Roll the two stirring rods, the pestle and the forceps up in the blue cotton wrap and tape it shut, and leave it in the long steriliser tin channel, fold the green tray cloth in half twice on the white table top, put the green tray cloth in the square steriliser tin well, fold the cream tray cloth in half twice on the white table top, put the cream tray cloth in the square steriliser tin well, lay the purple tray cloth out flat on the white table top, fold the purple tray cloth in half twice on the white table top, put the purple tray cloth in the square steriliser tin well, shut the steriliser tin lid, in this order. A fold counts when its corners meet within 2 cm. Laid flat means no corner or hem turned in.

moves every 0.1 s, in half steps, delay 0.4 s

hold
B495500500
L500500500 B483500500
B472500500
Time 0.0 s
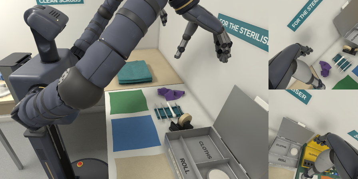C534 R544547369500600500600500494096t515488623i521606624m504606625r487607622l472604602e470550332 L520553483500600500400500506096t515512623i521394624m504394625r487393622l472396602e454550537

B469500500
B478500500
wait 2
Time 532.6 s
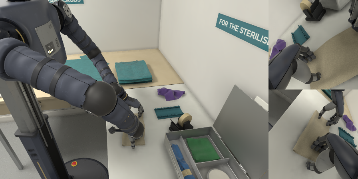C534 R494684407500600497504503600042t515518625i521575626m504576625r487576622l472578609e475569347 L496684456501600500400501500043t515483625i521425625m504425625r487424621l473422609e432608522

R468504503500522500500i501501499 L508504497500524500500
R468504505500522500500 L510504497500522498500
R469504507498524500500 L510504495500522498500
R471502507498524500500i500501500e487516487 L510504495500524500500
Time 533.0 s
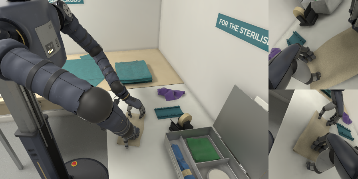C534 R488684407499600497521503598042t515518625i521575626m505575625r487576622l472578609e473570342 L498684456502600499402502518041t515481624i521425625m504425625r487424621l473422609e435605524

R471502509500522502500e485518488 L508504495500524500500
R473502509500522500500e483524488 L510504495500522500500t500499501
R471502509500522500500i500501501e481526490 L507504493500522500500
R471502511500522500500 L507504491500524500500
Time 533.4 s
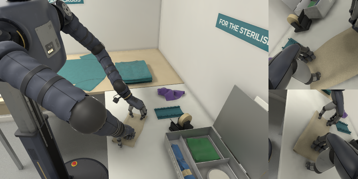C534 R481684409499600497538503592042t515518625i522576625m504575625r487576622l472578609e469574337 L500684454502600499406502534041t515481624i521425625m504425625r487424621l473422609e438602526

R473502513500524500500m501500501 L507504491500524500500
R473502513500524502500i499500500 L507504491500522498500
R475502513500522502500m501500500 L505504491498522498500
R475504515500522500500i500499500 L505506489498524500500
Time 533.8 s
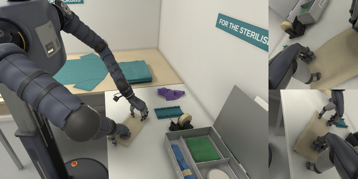C534 R475684411499600497553503585042t515518625i521576625m504575625r487576622l472578609e465578334 L502684453501600499414502550043t515483625i521425625m504425625r487424621l473422609e443599527

R476504517498522500500 L505506487500524500500t501498499
R474502517498522500500 L505506487500522500500t501497499
R476504517500522500500e485528514 L505504487500522500500
R478504516500522500500m499500500 L505504485500524500500e543470484
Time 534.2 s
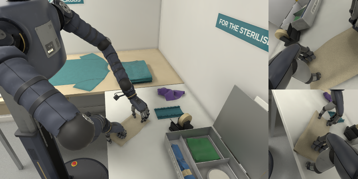C534 R469684414498600498567503574042t515518625i520576626m504575625r487576622l472578609e461585333 L503684450502600498423502564043t515483625i521425625m504425625r487424621l473422609e449595526

R478502518500522502500 L502504484498524500500e546468479
R478502518500522502500 L501504486498522500500e544468475
R480504520498524500500 L501504486500522500500
R482504520498524500500 L500504484500524500500
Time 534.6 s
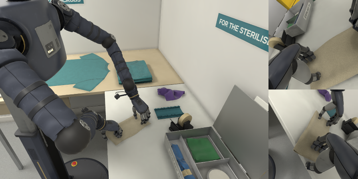C534 R464684417498600498579503561042t515518625i521575626m505575625r487576622l472578609e456591335 L504684448501600499436502577041t515481624i521425625m504425625r487424621l473422609e457590524

R482502520500522500500 L500504484500524500500
R482504520500522500500 L500504484500522500500
R482504522500522502500 L498504482500522500500t500499501
R484502520500522502500m501500501 L496504482498524500500m499499500
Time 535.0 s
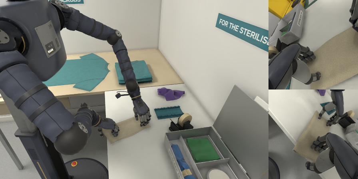C534 R459684421498600498589503546042t515518625i521575626m504575625r487576622l472578609e453597339 L504684444501600498450502587041t515481624i521425625m504425625r487424621l473422609e467582519

R486504522500522500500e485524534 L496504484498524500500
R486504522498520500500 L496504484500522500500
R491504513498512502500i500499499
Lt501498499m501501500
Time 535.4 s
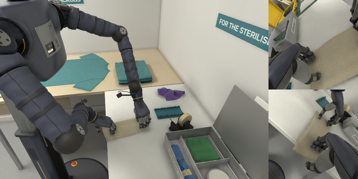C534 R456684426497600499595503530042t515518625i521576626m504575625r487576622l472578609e448604344 L504684440501600498466502594042t515482624i521425625m504425625r487424621l473422609e476574509

Rm500501500
hold
Ri500500501 Lt500499500
R498502500500500500500t500496500i500505501m500505501r500504500l500504500
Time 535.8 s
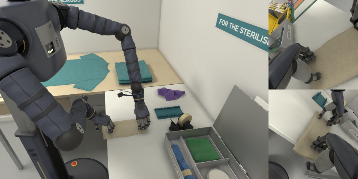C534 R454684429497600499598503519042t515518625i521575625m504575626r487576622l472578609e445608350 L503684438501600498477502597042t515482625i521425625m503424625r487424621l473422609e481570501

R498498502502500498500m500506501
R498494502502500496500i500506500m500506500
R500496500501500490500i500502500
R498502502502500484500m500500499 L500504500500502500500
R496506504504500481500i500499500m500498500
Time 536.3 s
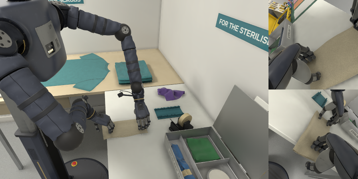C534 R454684429497600499598503518043t515518625i521576625m504576625r487576622l472579609e445608350 L503684438501600498477502597041t515481624i521425625m504425625r487424621l473422609e481570500

R496506502504500483500i500499500
R496506500504500483500
R498504502504500481500 Lt499500500
R496506502504500481500
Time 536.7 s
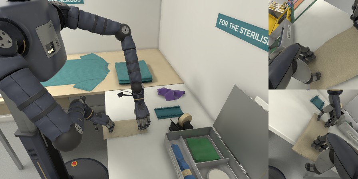C534 R453683430505600500598495518051t515515625i521581626m504581625r487579621l472582609e443609350 L503684438501600498478502598041t515481624i521425625m504425625r487424621l473422609e481569500

R496506502502500484500
R496506504502500484500e475514507
R496506504504500481500
R498506500504500481500e470514501
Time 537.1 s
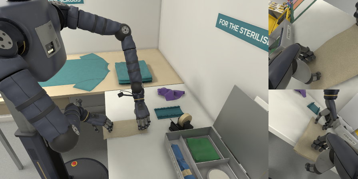C534 R453684430519598503597481518050t515514625i521580626m504579625r487579621l472582609e440612351 L503684438501600498478502598041t516481624i521425625m504425625r487424621l473422609e481569500

R498506498504500483500
R498506498504500483500e472514503
R498506500504500481500
R498508500502500482500e471512507 Lt499500500
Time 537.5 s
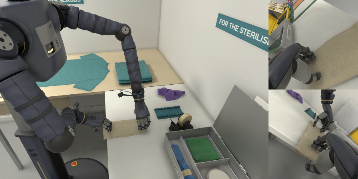C534 R453686431532595506593468517050t515514625i521580626m504579625r487579621l472582609e435615353 L503684438501600498478502598041t515481624i521425625m504425625r487424621l473422609e481569500

R498506500502500482500e469512507
R498506498504500483500
R498506500504500483500e475508511
R498508500504500483500
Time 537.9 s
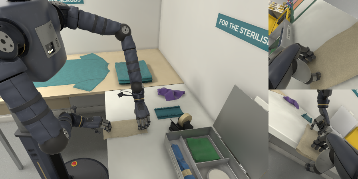C534 R453687431544589508588455516050t515514625i521580626m504579625r487579621l472582609e429617354 L503684438501600498478502598041t515481624i521425625m504425625r487424621l473422609e481569500

R500508500502500484500 Lt499501501
R512506503501500488500 Lm499499500
R523502506501500494500
R527502505 Lt499501500
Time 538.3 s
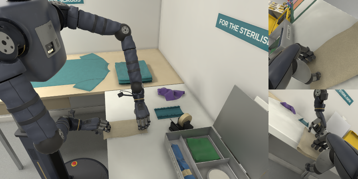C534 R453688431556582510581443515050t515514625i521580626m504579625r487579621l472582609e423620356 L503684438501600498478502598041t515481624i521425625m504425625r487424621l473422609e481569500

R524502504
R516500502500500498500 Lm501501500
L498504500
R500500500500500500500
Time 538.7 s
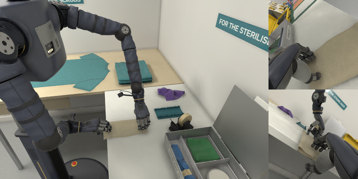C534 R455689432563577512575436514050t515514625i521580626m504579625r487579621l472582609e421620359 L503684438501600498478502598042t515481625i521425625m504424625r487424621l473422609e481569500

hold
Rt500504500i500496500m500496500r500496500l500496500
R498496498t500512500i500488500m500488500r500488500l500488500 Lt500501500
R496490498i500488500m500488500r500488500l500488500
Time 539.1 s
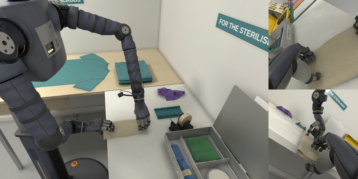C534 R458689432564576512575435514050t515514625i521580626m504579625r487579621l472582609e422620360 L503684438501600498478502598042t514482625i521425625m504425625r487424621l473422609e481569500

R494488499t500511500m500489500r500490500l500490500
R496488498t501504499i500497499m500499499r500494500l500494500
R496490500t501508498i500494499m500498499r500494500l500494500 Lt501500499
R496490500t501508498i500494499m500498499r500495500l500495500
R496488500
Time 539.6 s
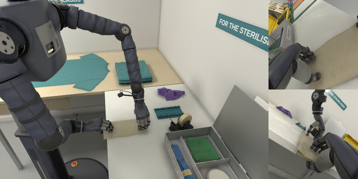C534 R458688432563576512575435514032t515523625i521570626m504570626r487570622l472572609e422620359 L503684438501600498478502598042t514482625i521425625m504425625r487424621l473422609e481569500

R498488498t500503500
R500488498i500499500m500499500r500498500l500498500
R500490500t499495502i500503501m500500501r500504500l500504500 Lt501500501
R498488500t499495501 Lm499499500
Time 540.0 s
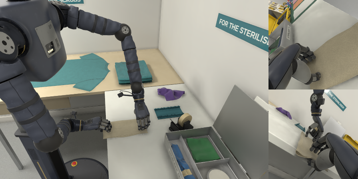C534 R457685432563576512575435514018t516531623i521563625m504566625r487562622l472564609e422620357 L503684438501600498478502598042t515482624i521425625m504425625r487424621l473422609e481569500

R500488500 Li500499500
R504490502
R508494501
R508498501
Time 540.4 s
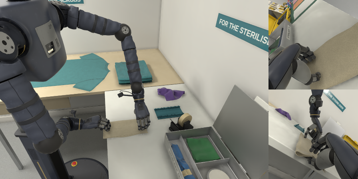C534 R456683432563576512575435514014t516533624i521562625m504564625r487560622l472562609e423620356 L503684438501600498478502598042t515482624i521425625m504425625r487424621l473422609e481570500

Lm501500500
hold
hold
Rt500504500i500495500m500495500r500495500l500494500
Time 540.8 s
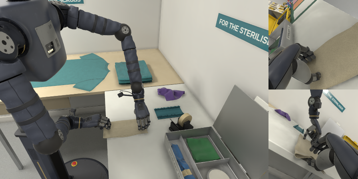C534 R457681432563576512575435514020t515530624i521564625m504564625r487565622l472567609e424619355 L503684438501600498478502598042t515482624i521424625m503424625r487424621l473422609e481569500

hold
Rt500504500i500494500m500495500r500495500l500494500
Rt500504500i500494500m500495500r500495500l501494500
Ri500494500m500495500r500495500l500494500
Rt500504500i500494500m500495500r500495500l500494500
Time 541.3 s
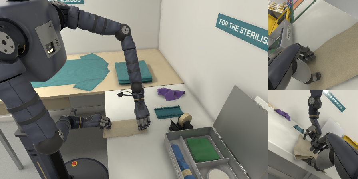C534 R457681432564576512575435514018t515530624i521563626m504563625r487564622l472565609e424619355 L503684438501600498478502598042t515482624i521424625m504424625r487424621l473422609e481569500

Rt500504501i500494500m500495500r500494500l500494500
Rt500504500i500494499m500495500r500494500l500494500
Rt500505500i500494499m500494500r500494500
Rt500508499i500494498m500494499r500495500
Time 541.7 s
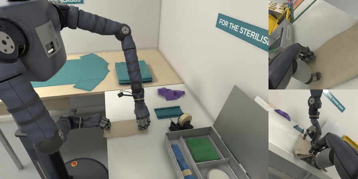C534 R457681432564576512575435514006t515535624i521556626m504556626r487557622l472557610e424619355 L503684438501600498478502598042t515482624i521424625m504424625r487424621l473422609e481569500

Rt500508498m500497498
Rt501514496i499493498m500496497
Rt501516495i499492497m500495497
hold
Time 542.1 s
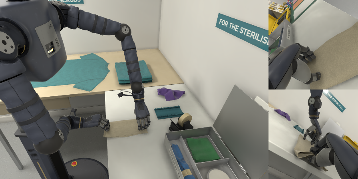C534 R457681432564576512575435514001t515536625i521552626m504552627r487550622l472550610e424619355 L503684438501600498478502598042t515482624i521424625m504424625r487424621l473422609e481569500

hold
hold
hold
hold
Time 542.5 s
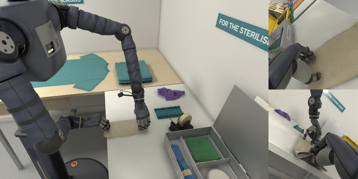C534 R457681432564576512575435514000t515536626i522551626m504552626r487547622l472549609e424619355 L503684438501600498478502598042t515482624i521424625m504424625r487424621l473422609e481569500

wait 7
Lt500500501
hold
hold
hold
R500500500
Lt501501499
hold
hold
Li500501500
hold
Lm499501500
hold
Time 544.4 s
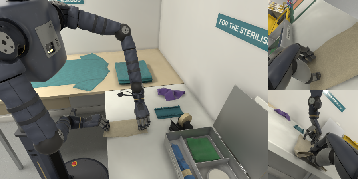C534 R457680432564576512575435514000t515536626i522551626m503552627r487547622l472549609e424619355 L503684438501600498478502598042t515482624i521424625m504424625r487424621l473422609e481569500

hold
R502498500 L498490502t501500501
R502496500 L498474502
R502494502 L498462504498496500500t500499500
R504492502e512496499 L495460509500494502500
R506486501500500502500 L489468525500488502500
R506480501 L484478538500480500500
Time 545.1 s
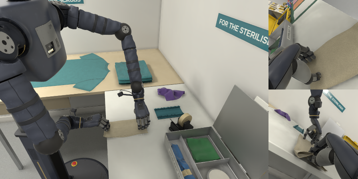C534 R458680432563576512575435514000t515536626i522551626m503552627r487547622l472549609e424619355 L503682438501600498478502598042t516482625i521425625m503425625r487424621l473422609e481569500

R508478501 L481486546500476500500
R508476503498500502500 L483486548500476500500
R508476501 L483488548500476500500
R508478501500500502500 L483488546500476502500
